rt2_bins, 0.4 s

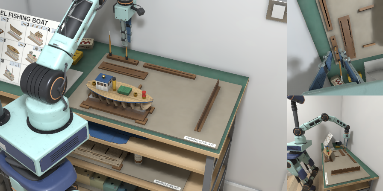R 638 203 926, 0 0 -100, -96 -29 0, 25. Camera -630 -931 2017, 60 49 -64, 64 -77 0

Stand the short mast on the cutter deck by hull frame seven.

0 128 129 108 128 128 128 209
